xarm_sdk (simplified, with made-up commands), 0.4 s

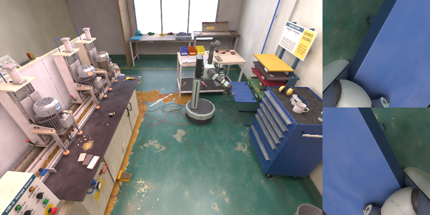R 534 -85 575, 97 17 16, 16 0 -99, 12, tips 13 30 102, 17 55 104, 4 55 104, -10 54 101. L 533 92 578, 97 -18 14, -15 -3 99, 12, tips 12 -29 102, 18 -54 105, 4 -54 104, -11 -53 100. Base. Camera -338 -2384 2047, -12 78 -61, 99 12 -4
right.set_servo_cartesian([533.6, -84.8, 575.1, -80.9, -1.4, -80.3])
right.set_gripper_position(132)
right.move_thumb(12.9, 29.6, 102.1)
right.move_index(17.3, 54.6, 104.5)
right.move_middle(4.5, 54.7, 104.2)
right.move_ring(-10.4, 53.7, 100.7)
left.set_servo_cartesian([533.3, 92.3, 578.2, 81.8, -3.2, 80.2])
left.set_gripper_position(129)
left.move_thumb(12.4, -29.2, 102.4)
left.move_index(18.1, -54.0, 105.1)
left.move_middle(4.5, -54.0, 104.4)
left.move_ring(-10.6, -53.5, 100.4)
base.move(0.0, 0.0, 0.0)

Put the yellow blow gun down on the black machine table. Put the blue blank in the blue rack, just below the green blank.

right.set_servo_cartesian([534.5, -84.9, 577.7, -79.2, -1.0, -80.3])
right.set_gripper_position(0)
right.move_thumb(15.7, 51.6, 92.1)
right.move_index(17.1, 27.7, 90.7)
right.move_middle(4.6, 41.5, 99.1)
right.move_ring(-9.7, 45.5, 97.7)
left.set_servo_cartesian([534.2, 92.1, 580.8, 80.1, -3.0, 80.1])
left.set_gripper_position(0)
left.move_thumb(14.9, -55.8, 89.3)
left.move_index(16.1, -25.0, 89.2)
left.move_middle(4.3, -37.1, 95.5)
left.move_ring(-10.1, -47.2, 98.3)
base.move(98.7, 1.1, 0.2)
